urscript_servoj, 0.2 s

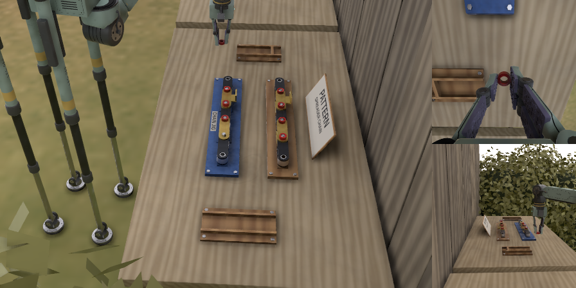R joints -79 110 75 114 66 95 42, 623 125 108, 0 1 -100, -99 -15 0, 20. Torso joints 618. Base. Camera 952 -1498 1125, -16 71 -68, 98 21 -1
servoj([-1.3728, 1.9174, 1.3055, 1.9858, 1.1510, 1.6668, 0.7380])
rq_move(212)
set_torso([0.618])
set_base([0.000, 0.000, 0.0000])

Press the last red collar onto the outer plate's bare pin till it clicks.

servoj([-1.2300, 1.9351, 1.3119, 1.9885, 1.1341, 1.6461, 0.5944])
rq_move(233)
set_torso([0.617])
